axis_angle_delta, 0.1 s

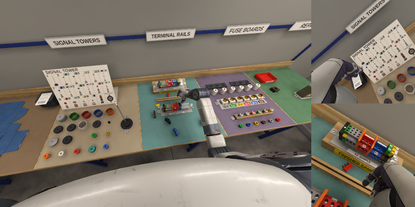R 574 -260 82, 6 19 -98, 100 1 7, 38, tips 15 10 125, 15 84 126, 7 43 74, -10 40 66, -21 39 59. L 379 506 521, 0 0 -100, -100 0 0, 96, tips 15 12 123, 21 -106 124, 4 -106 125, -13 -107 122, -28 -104 102. Base. Head -9 54. Camera 123 -11 702, 57 -9 -81, -15 -99 0

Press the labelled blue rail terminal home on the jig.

right position: -2.7 0.9 1.5; rotation: 0.28 -0.22 0.93 1.7; gripper: 3.9; thumb: 0.0 -0.1 0.0; index: 0.0 0.0 0.0; middle: 0.0 0.0 0.0; little: 0.0 0.0 0.0
left position: -0.1 0.0 0.1
base: 0.0 0.0 0.0
head: 0.1 0.0
